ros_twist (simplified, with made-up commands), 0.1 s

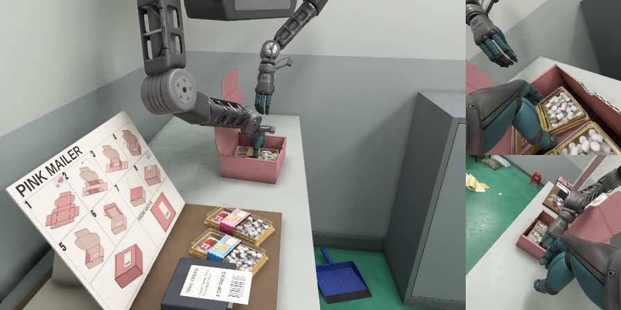R 85 -279 950, 7 -13 -99, -42 89 -15, 31, tips 15 24 124, 21 70 125, 3 69 125, -13 71 122. L 7 -129 830, 6 -13 -99, -43 89 -15, 66, tips 16 -6 124, 21 -88 125, 4 -86 125, -12 -84 122. Base. Camera -717 851 1358, 60 -69 -40, -75 -66 1

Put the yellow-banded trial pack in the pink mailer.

right_twist: {linear: {x: 0.000, y: 0.000, z: 0.000}, angular: {x: 0.00, y: 0.00, z: 0.00}}
right_gripper: {position: 0.031}
right_thumb: {thumb_x: 0.000, thumb_y: 0.000, thumb_z: 0.000}
right_index: {index_x: 0.000, index_y: 0.000, index_z: 0.000}
right_middle: {middle_x: 0.000, middle_y: 0.000, middle_z: 0.000}
right_ring: {ring_x: 0.000, ring_y: 0.000, ring_z: 0.000}
left_twist: {linear: {x: 0.001, y: 0.002, z: -0.009}, angular: {x: 0.00, y: 0.00, z: 0.00}}
left_gripper: {position: 0.068}
left_thumb: {thumb_x: -0.001, thumb_y: 0.035, thumb_z: 0.000}
left_index: {index_x: 0.000, index_y: -0.025, index_z: 0.000}
left_middle: {middle_x: 0.000, middle_y: -0.033, middle_z: 0.000}
left_ring: {ring_x: -0.001, ring_y: -0.045, ring_z: 0.000}
cmd_vel: {linear: {x: 0.000, y: 0.000}, angular: {z: 0.00}}
